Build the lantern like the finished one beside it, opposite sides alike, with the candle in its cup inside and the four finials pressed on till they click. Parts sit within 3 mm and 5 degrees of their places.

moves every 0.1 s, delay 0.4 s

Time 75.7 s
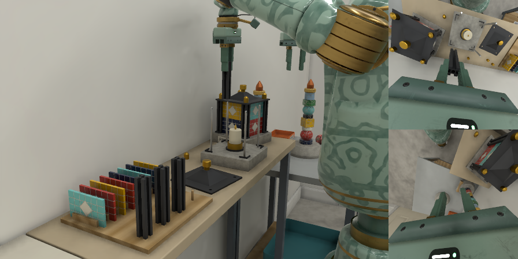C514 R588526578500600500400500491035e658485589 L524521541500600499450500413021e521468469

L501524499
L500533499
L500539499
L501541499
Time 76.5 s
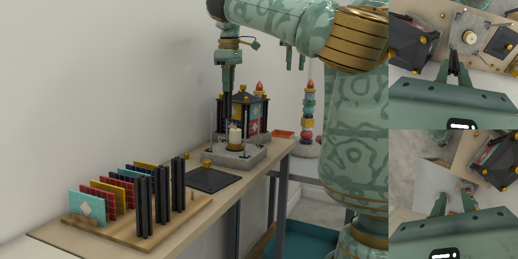C514 R588526578500600500400500491035e658485589 L525539540500600499450499413021e517476469

L501515499
L501510499
L502505499
hold
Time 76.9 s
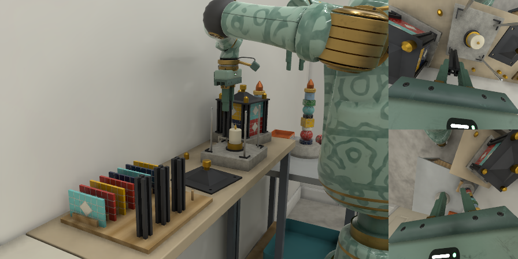C514 R588526579500600500400500491035e658485589 L525554540500600499450499413021e516485470

hold
L500499499
hold
hold
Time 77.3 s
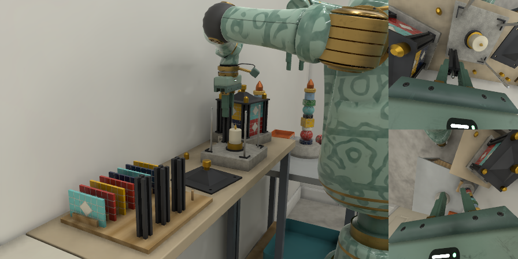C514 R588526578500600500400500491035e658485589 L525558540500600500450500413021e515488471

hold
L501499500500500500516
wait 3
L500497499
L500490499
L501481499
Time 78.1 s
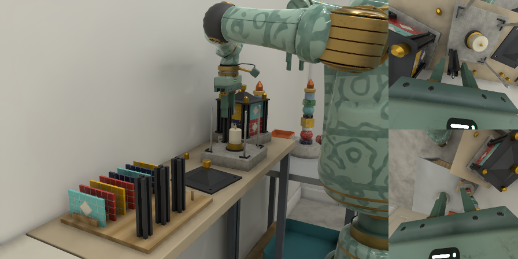C514 R588526578500600500400500491035e658485589 L526558540500600500450500413037e516488471

L500469498
L498462494500497500500
L495461485500493500500
L491469473499489500500
L488484462499485500500
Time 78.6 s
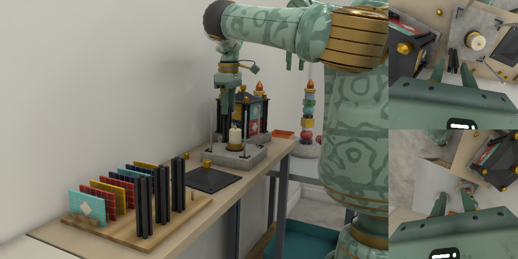C514 R588526578500600500400500491035e658485589 L526554540500600500450500413037e515486470

L486496456500482499500
L485503453500481499500
L485505452499481500500
L485506453499481500500
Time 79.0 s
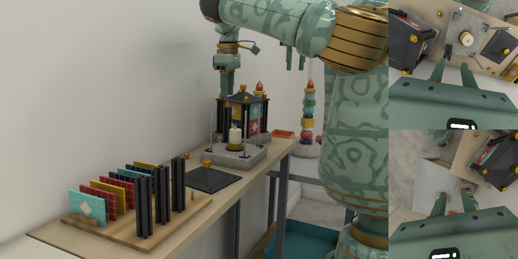C514 R589526579500600500400500491035e658485589 L524539534500600500458499409037e512476464

L485506453499481500500
L485507452499481499500
L485507452499481499500
L485507453499481500500
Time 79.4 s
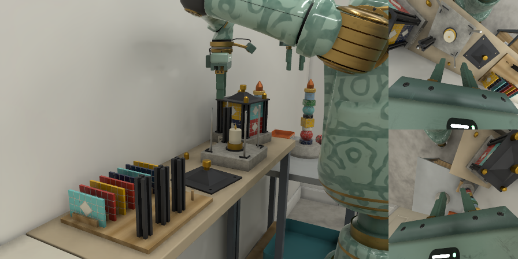C514 R588526578500600500400500491035e658485589 L518539516500600500483500401037e502473446

L485506453499481500500
L485506453499481500500
L485506453499480500500
L485507453500481500500
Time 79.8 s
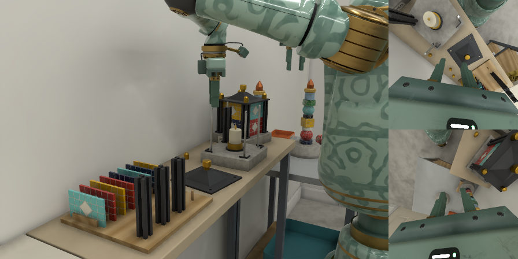C514 R588526578500600500400500491035e659485589 L511541496500600500510500401037e495474427

L485507454500481500500
L485506454499481500500
L485506453499481500500
L485506454499481500500
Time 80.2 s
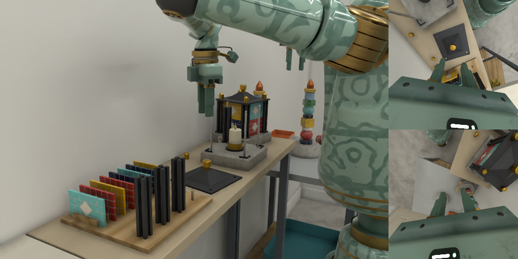C514 R588526578500600500400500491035e659485589 L505544477500600500538500407037e494477407

L485506454499481500500
L485505454499481500500
L486506455499482501500
L487507460499484501500
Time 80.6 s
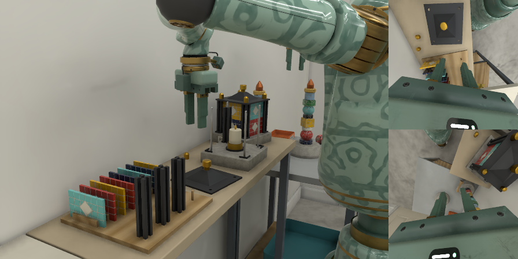C514 R588526578500600500400500491035e659485589 L499547458500600501561500421037e498481386

L489508469499488500500
L493510482499493500500
L498509492
L500505498
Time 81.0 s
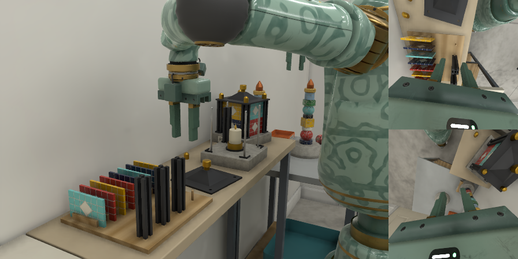C514 R588525578500600500400500491035e659485589 L493549439500600501580500441037e507488368

hold
hold
hold
hold
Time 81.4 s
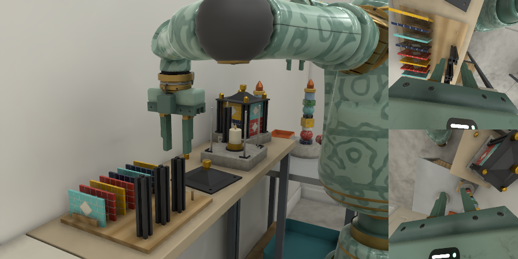C514 R588525578500600500400500491035e659485589 L490553430500600500587500451037e512492361

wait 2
L501505500
L501512501500499501500
L501517500
L501519500
L501518499
